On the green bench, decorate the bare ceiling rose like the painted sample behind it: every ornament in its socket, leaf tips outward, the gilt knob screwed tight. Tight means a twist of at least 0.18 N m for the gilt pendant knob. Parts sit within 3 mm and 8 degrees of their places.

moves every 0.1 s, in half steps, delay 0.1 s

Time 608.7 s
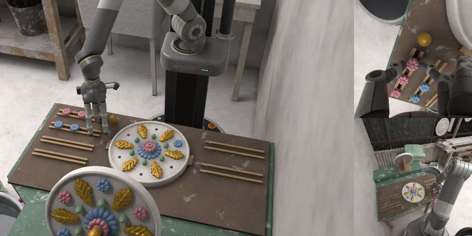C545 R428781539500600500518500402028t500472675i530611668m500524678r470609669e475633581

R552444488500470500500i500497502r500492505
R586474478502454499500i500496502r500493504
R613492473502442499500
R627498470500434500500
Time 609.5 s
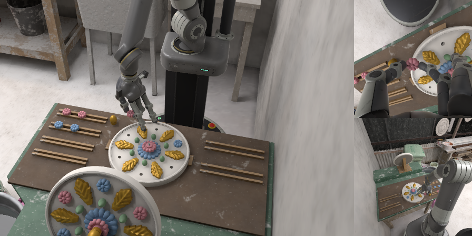C545 R471770528500600500584500446028t500472675i530599675m500524678r470597675e497623584

R595516478499450498500i500498500
R565528485499466498500i500497501
R534532491499482498500
R512528496
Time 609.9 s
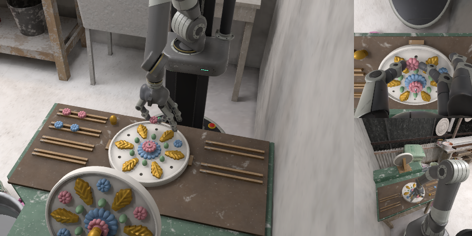C545 R490775524500600500598500478028t500472675i530596675m500524678r470594676e498624579

R502516499
hold
hold
hold
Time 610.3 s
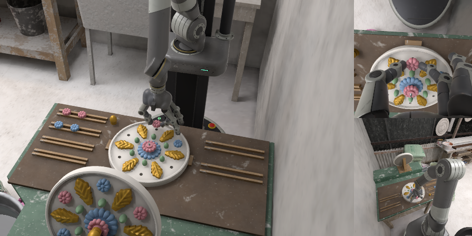C545 R491777524500600500598500479028t500472675i530596676m500524678r470594676e496625577

R498508501
R498516501
R500520500
R500520500
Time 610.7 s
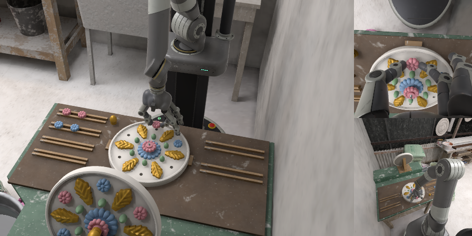C545 R491780524500600500598500479028t500472675i530596676m500524678r470594676e495627575

R500516500
R500512500
R500506500
hold
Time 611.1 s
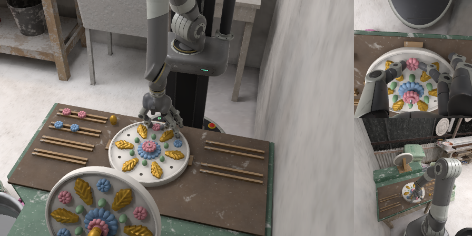C545 R491783524500600500598500479028t500472675i530596676m500524678r470594676e493628572

hold
Rt500504499m500495499
R500500500500502500500t500500499m500499500
Rt500498500m500501500
Rt500497500m500502500
